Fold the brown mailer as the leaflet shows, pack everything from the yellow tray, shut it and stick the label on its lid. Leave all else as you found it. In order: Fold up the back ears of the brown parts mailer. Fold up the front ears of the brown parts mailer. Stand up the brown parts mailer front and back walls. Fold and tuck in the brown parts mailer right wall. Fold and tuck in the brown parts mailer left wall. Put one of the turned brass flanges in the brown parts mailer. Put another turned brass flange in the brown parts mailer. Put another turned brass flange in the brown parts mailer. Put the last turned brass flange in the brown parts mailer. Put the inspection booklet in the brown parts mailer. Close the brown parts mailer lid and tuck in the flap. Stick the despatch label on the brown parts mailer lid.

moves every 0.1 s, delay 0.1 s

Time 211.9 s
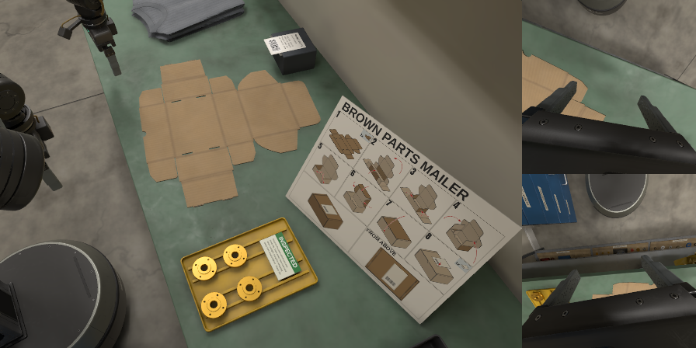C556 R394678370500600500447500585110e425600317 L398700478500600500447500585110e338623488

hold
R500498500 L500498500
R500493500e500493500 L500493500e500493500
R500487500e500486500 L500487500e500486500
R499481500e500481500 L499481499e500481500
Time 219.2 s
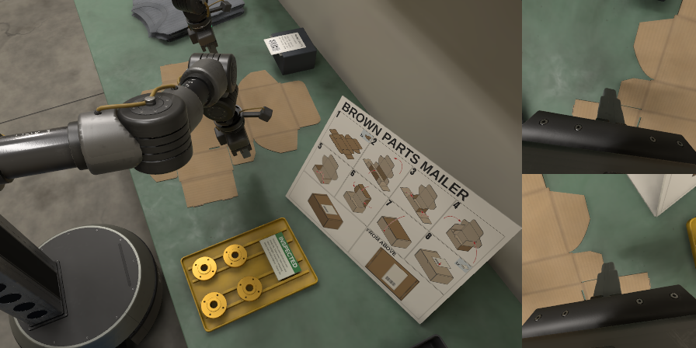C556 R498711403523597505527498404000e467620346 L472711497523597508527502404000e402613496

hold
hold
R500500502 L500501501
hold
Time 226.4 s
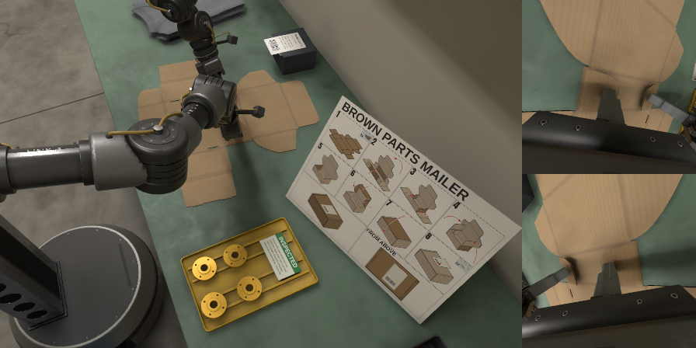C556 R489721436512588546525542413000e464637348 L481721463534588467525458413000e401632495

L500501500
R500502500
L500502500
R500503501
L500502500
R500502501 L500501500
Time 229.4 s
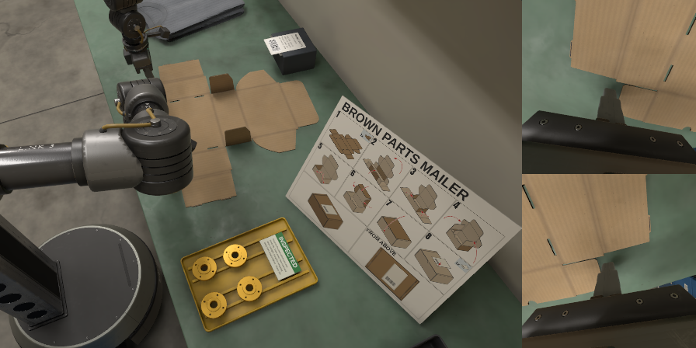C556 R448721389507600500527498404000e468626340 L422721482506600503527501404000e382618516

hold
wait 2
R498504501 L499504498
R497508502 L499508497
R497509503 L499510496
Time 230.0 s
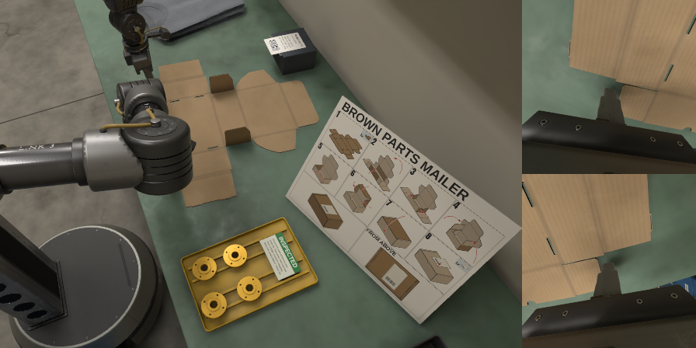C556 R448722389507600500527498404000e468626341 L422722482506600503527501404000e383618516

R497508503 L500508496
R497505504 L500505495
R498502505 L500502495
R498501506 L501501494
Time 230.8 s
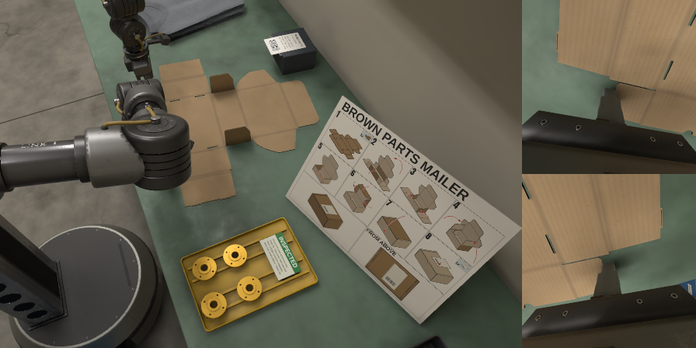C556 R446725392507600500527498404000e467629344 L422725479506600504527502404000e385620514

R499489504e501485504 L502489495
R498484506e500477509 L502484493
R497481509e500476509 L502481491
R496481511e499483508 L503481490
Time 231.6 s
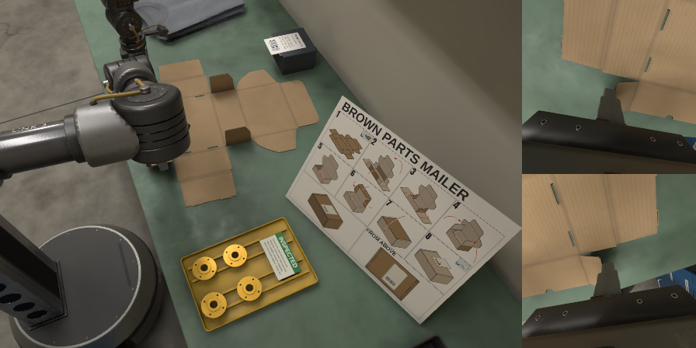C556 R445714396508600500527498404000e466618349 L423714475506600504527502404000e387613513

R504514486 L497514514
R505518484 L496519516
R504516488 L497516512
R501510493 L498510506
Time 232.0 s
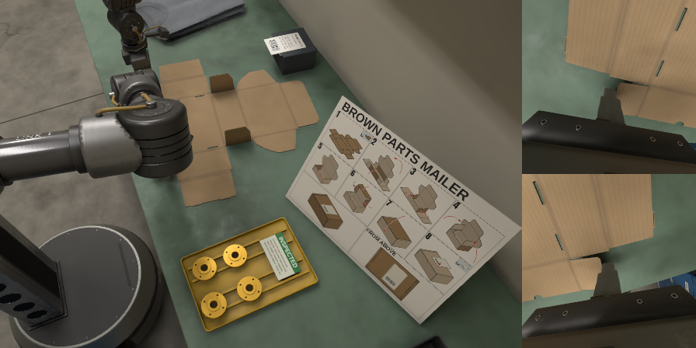C556 R447720391507600500527498404000e467621345 L422720480506600503527502404000e384616515

hold
hold
R500500500
hold
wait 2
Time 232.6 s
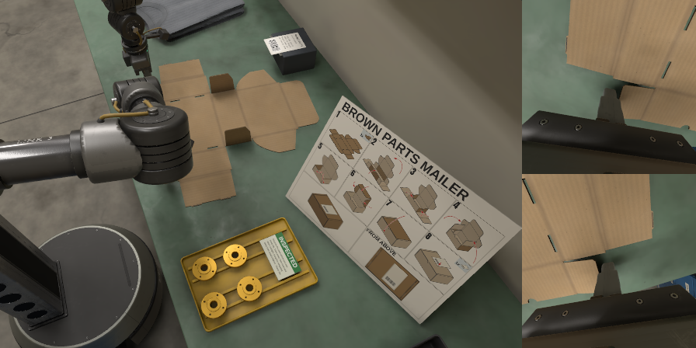C556 R447721390507600500527498404000e468623343 L422721481506600503527501404000e383618516

R501500500
hold
hold
hold
R499504504504500501500 L501505498497501499500
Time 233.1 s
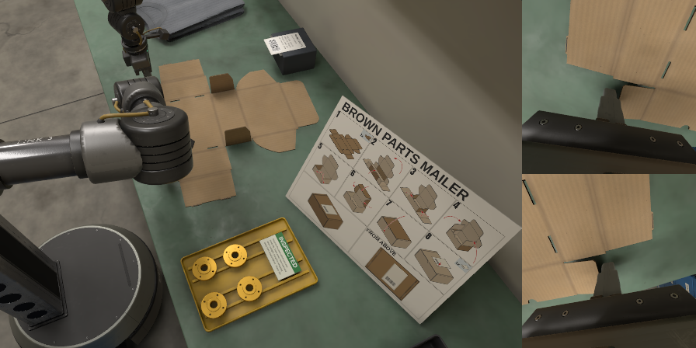C556 R447721390507600500527498404000e468623343 L422721481506600503527501404000e383618516

R498507508507501502500 L503509495493501498500
R498506508 L503508494
R498502508504500501500 L503503493496500499500
R497498508514499504500 L502498492486500496500
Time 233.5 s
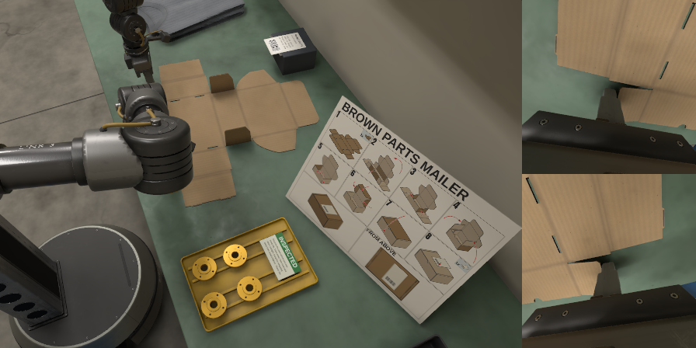C556 R446723393505600507526505404000e468626341 L423724479508600497526495404000e381621517

R497494509526500507500 L502493490474500493500
R496493510528500507500 L503490489473500492500
R496493510524500506500 L503491489476500493500
R497494510522500506500 L503493490478500494500e475510511
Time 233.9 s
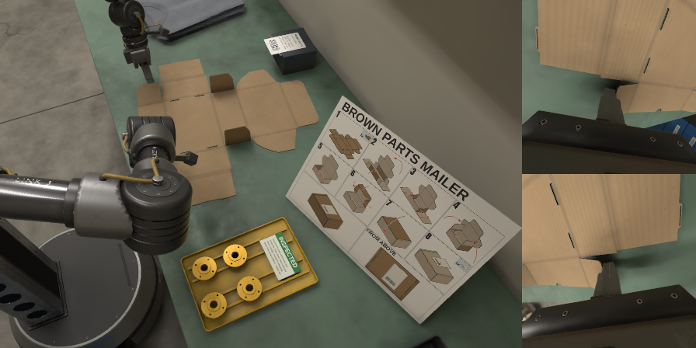C556 R446721395498593537525536410000e469632319 L423721476516593467525464410000e368624525

R498493510520500506500 L503493492480500495500
R497487512514500504500 L503487488486500496500
R494481517507500502500e502495503 L504482481
R493482522498500499500 L505482476502500500500
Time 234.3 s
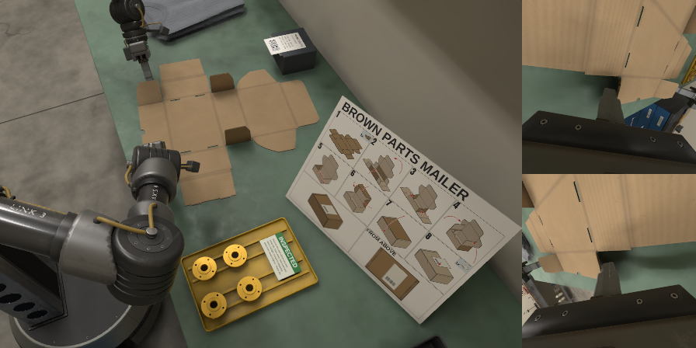C556 R444717400491581558521558421000e465639303 L425717471522581446522442422000e359628529

R493486526491500497500 L507486474509500502500
R492493531487500496500 L508494471512500503500
R492502532487500497500 L509502469513500504500
R492512530491500498500 L508511469
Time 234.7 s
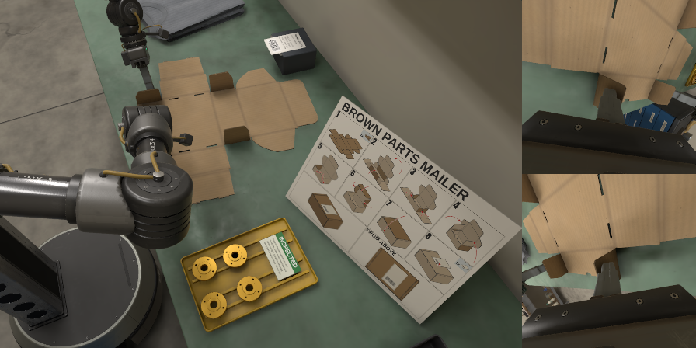C556 R441712412494588547524547415000e469631321 L427713460519588457523453415000e368624525

R493519526 L507518472503500501500
R494521519 L504522480e517513486
R496519512 L503520488e511511490
R498512505 L502513495e504510495
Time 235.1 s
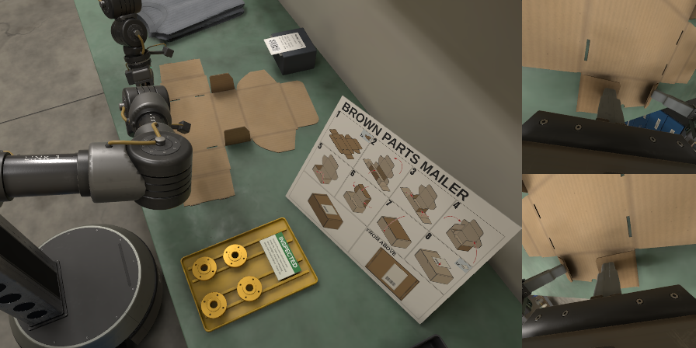C556 R438720421495591542524542412000e467634339 L430720450518590461524458413000e380627517

R499506502 Le501506498
L500501499
R500502501 L500502499
hold
R500503501 L500503499
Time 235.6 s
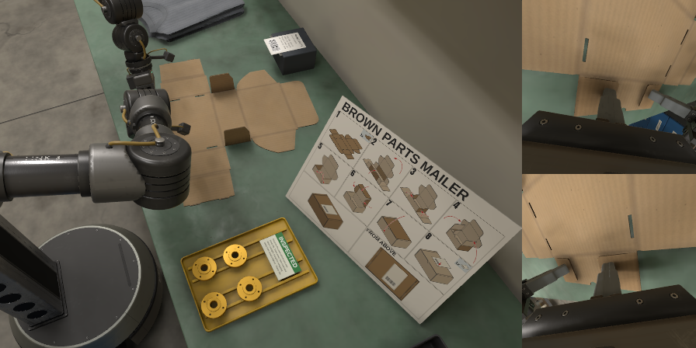C556 R438722422496591542524542412000e466636340 L430722449518590461524458413000e381630516

hold
R500502501 L500502499
R500494500 L500494499
R500485500 L500485500
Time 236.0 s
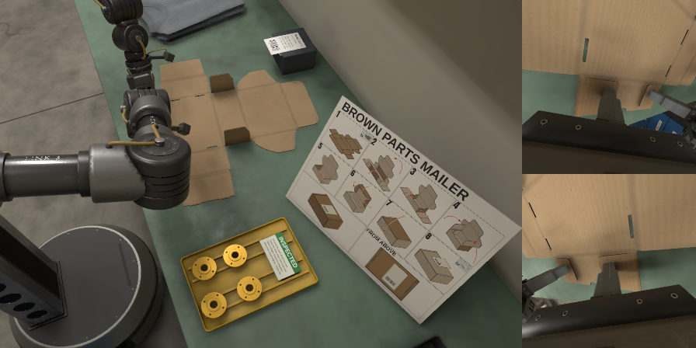C556 R438722422496591542524542412000e466636340 L430722449518590461524458413000e381630516

R502476496501500500500 L499475504
R502471492501500500540e506476491 L497471508500500499540
R506469489499500500540 L495470511502500499540
R509471489497500499540 L493472512505499498540
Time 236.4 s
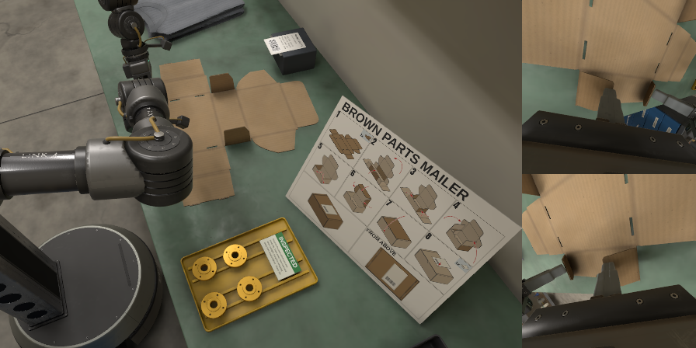C556 R439712420496590543524543413000e468630338 L430712451518590461524458413002e379624519

R518477492491500498540 L491480512512498496535
R526484495486500496529 L487487511519498495500e513474491
R533489498483500495500 L485492510524497494500
R537492500482500495500 L486495509525497492500
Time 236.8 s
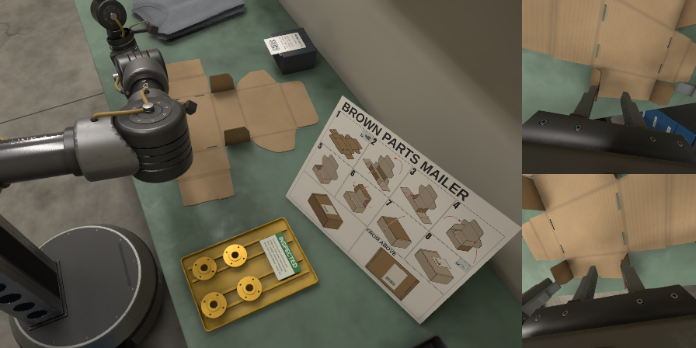C556 R447703417500595530525529408044e468617341 L425704456525595481524475406044e379614519

R542496502484500496500 L489498507521497492500
R547499505487500497500 L493500505516498492500
R552504508491500498500 L496503503510499493500
R556506512494500498500 L499504501506500493500
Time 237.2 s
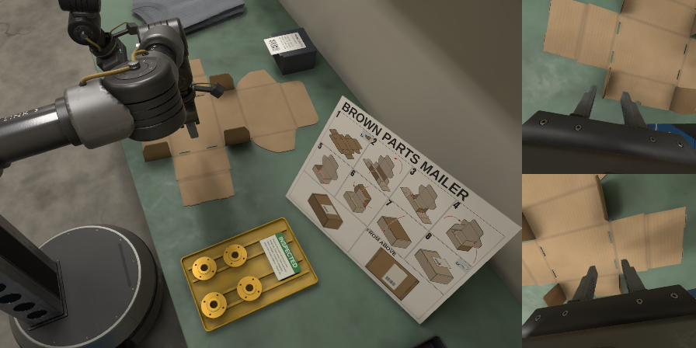C556 R466702418504600509526507404044e465610354 L421703459536593508526498404044e392608508

R556508512495500498500 L499505501504500493500
R553508512496500498500e480509540 L500505500502500494500
R537506508498500498500e483507530 L500504500501500496500
R517502505
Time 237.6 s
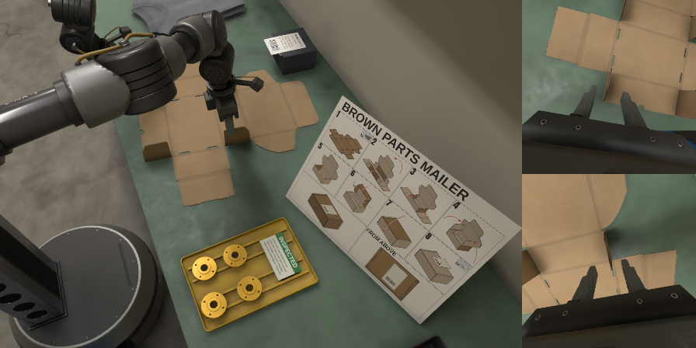C556 R488705423505600502526501404044e458612369 L421705459544589512526500404044e396611503

hold
hold
hold
hold
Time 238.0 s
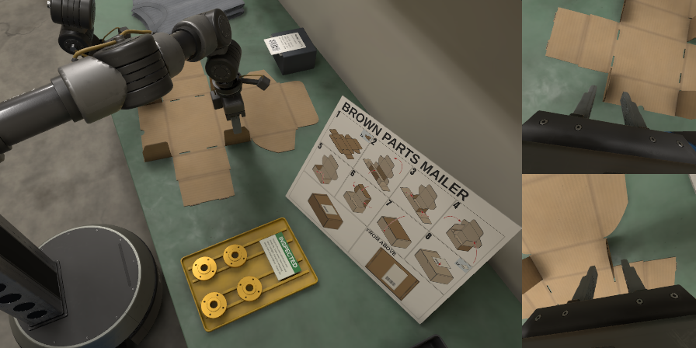C556 R490705424506600502526500404044e456613373 L421705459545588512526500404044e397611502

R499509500500500500486 L500509502500500500486
R499518500 L499517502
R499523500 L499521502
R499521501500501499500 L500519502500501500500
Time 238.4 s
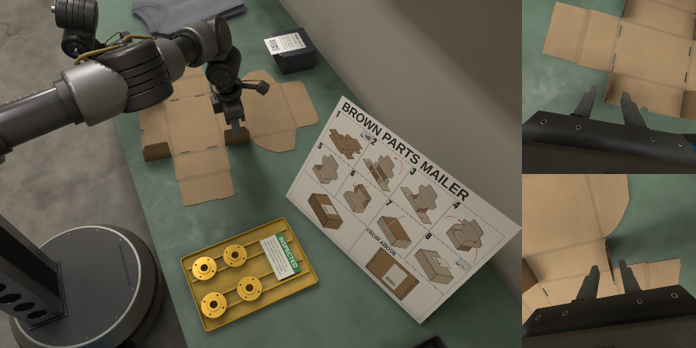C556 R490710424506600502526500404030e456616373 L421710459545588512526500404044e396615503

R499514500 L499512502
L499504500
R500499500500500500500
R499499500500500500470 L500500499500500500470
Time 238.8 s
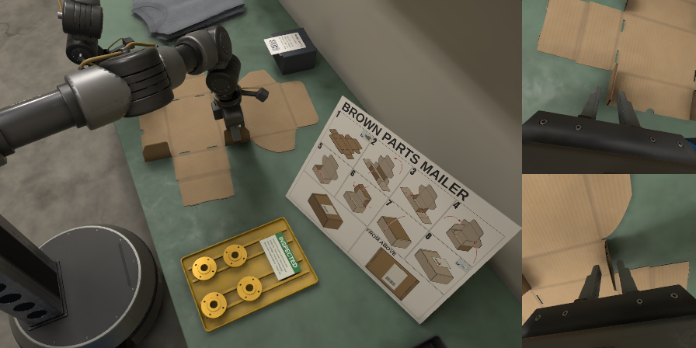C556 R490715424507600502526500403030e455620374 L421714460545588512525500403030e394621505

hold
R500500500
hold
hold
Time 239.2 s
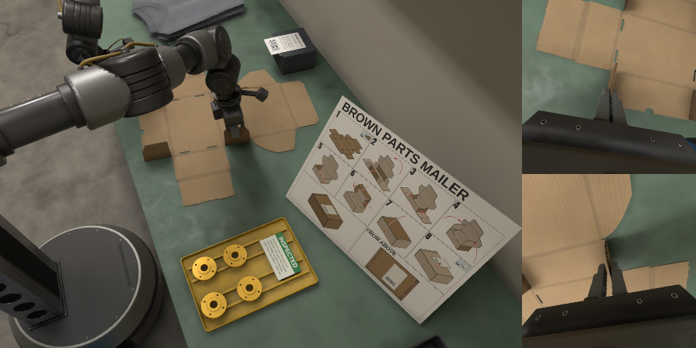C556 R489714424507600502526500403004e455620374 L421714460545588512525500403002e394621505

hold
hold
hold
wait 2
L507494501
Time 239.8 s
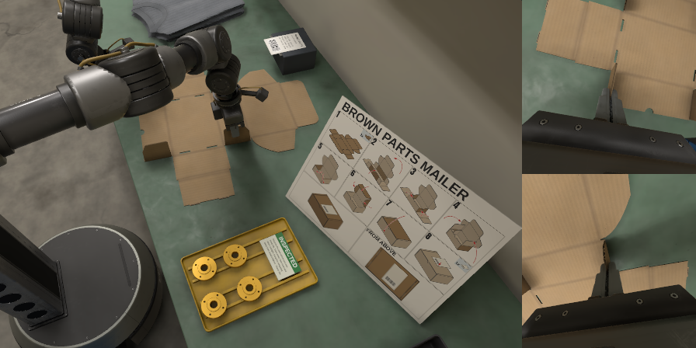C556 R490714424507600501526500403002e455620374 L421714460545588512525500403002e394621505

L514489503e498487503
L519487504500500497500e498486504
L522489504500499494500e496494503
L525490504500499492500e496499505
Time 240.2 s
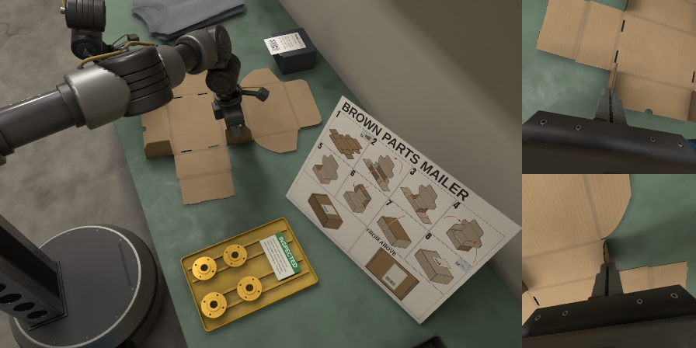C556 R491714423510600501524499403002e455620374 L424711461543589512524502403002e394616506

L526492504500499492500
L526495503500498492500
L527497503500498491500
L527499502499499491500
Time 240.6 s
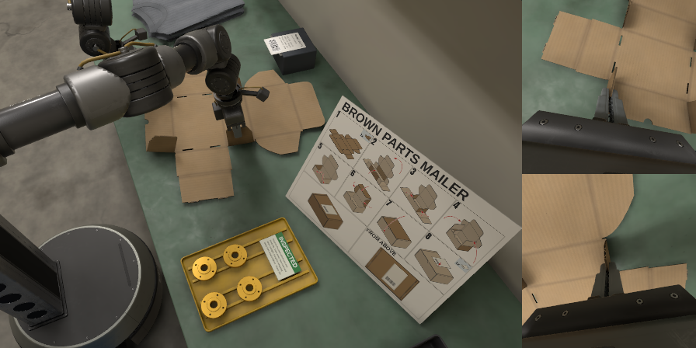C556 R491714423511599500523498403003e455620374 L432708464548587514525502403004e393615507

R492502504502497503500 L526502502499499493500
R490500503503497497500 L525505502498499499500
R487498502505497490500 L523510503497498506500
R485498502507497485500 L521515503496498510500
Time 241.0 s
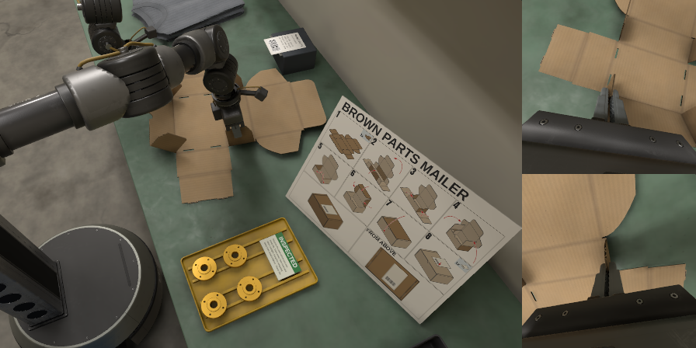C556 R491714423515599501523497403004e456619372 L440708466551585514524502403006e392617508

R485498502508496482500 L518518503496498511500
R486498500513494482500 L512520503496498512500
R486499498518492483500e516499462 L507521502496498513500e513506487
R486501496521489484500e516505459 L503521500497498514500
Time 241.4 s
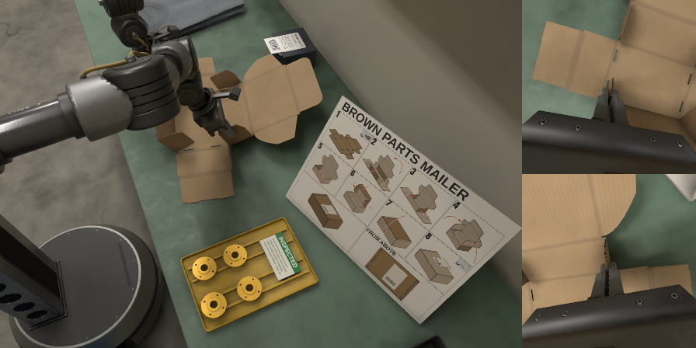C556 R487712422544589513525502403003e462616362 L446710467535593509524500403006e393615506

R486502494520488484500e513517456 L502516498497498512500
R488503495516490486500e511525458 L499513498498498508500
R491504496512492489500e507525463
R492504498510493490500e505516474
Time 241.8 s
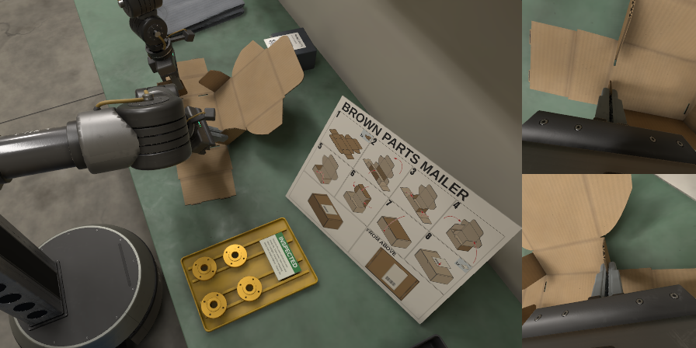C556 R483712419560569542541519411002e467622346 L447713467518598505524500403002e397615502

R491505496507493493500e501508488
R488508496500493499500e501505490
R485511497492493504500e501511486
R482515497487491507500e500514487
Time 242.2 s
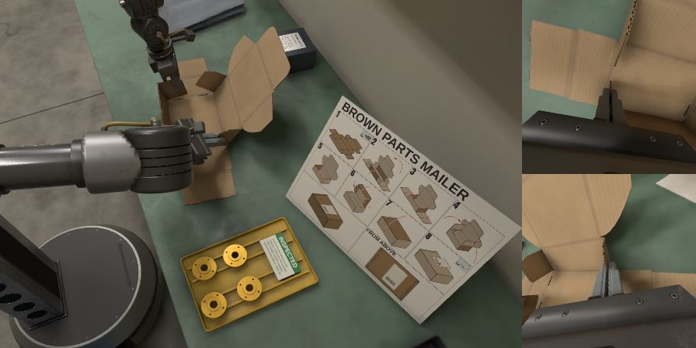C556 R481712417564557552550521416003e468626339 L447713467518598505525500403002e398615502

R483517497485491510500e499511493
R484519497484492512500e499504504
R485519497483493512500
R487519497483494512500
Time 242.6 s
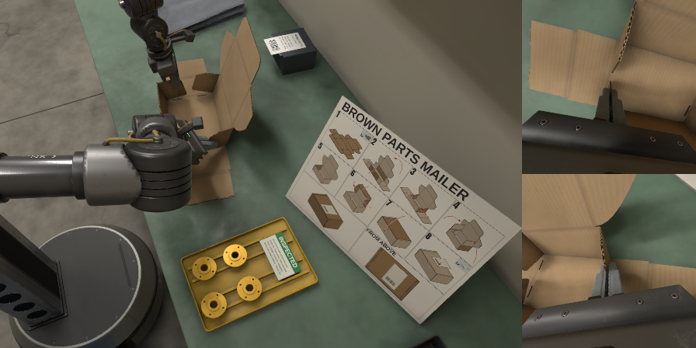C556 R475716416555570546555511417003e468630336 L447713467518598505525500403002e397616502

R490517498485496511500
R492514499488497509500
R493514499490498507500
R495514499
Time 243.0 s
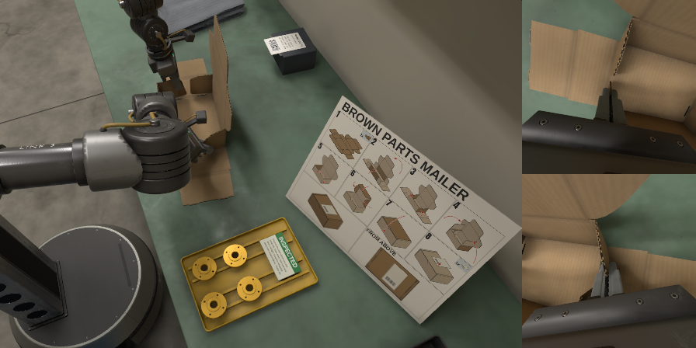C556 R472720414545582535557503418003e467628343 L447713467518598505525500403002e397616502

R496514499
hold
R497512500497498501500
R497512500
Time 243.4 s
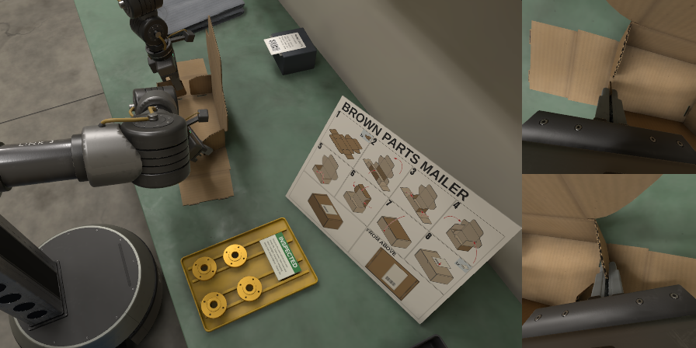C556 R472721414543585531557502418003e467628345 L447713467518598505525500403002e397616502

hold
L501507500500499499522
hold
hold
L502506500
